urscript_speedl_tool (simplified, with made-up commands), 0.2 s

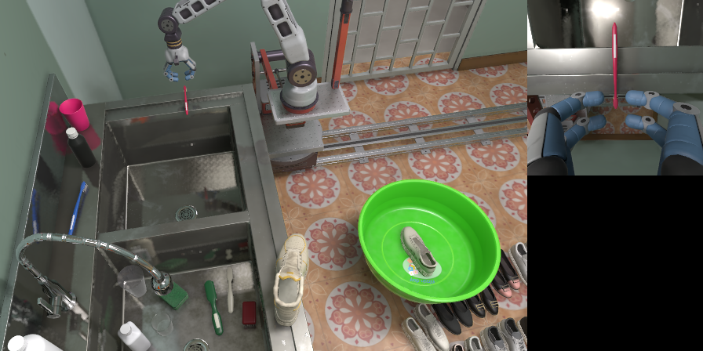R -364 1176 1379, 3 99 -14, -98 1 -18, 26, tips 19 -21 131, 18 21 130, -18 21 131, -18 -21 131. Base. Camera 2147, -2 80 59, 100 2 0

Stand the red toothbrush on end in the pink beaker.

speedl(in_tool([-0.005, -0.002, 0.017, 0.00, 0.00, 0.00]), a=5)
rq_move(202)
set_thumb([0.000, 0.000, 0.000])
set_index([0.000, 0.000, 0.000])
set_middle([0.000, 0.000, 0.000])
set_ring([0.000, 0.000, 0.000])
set_base([0.000, 0.000, 0.00])
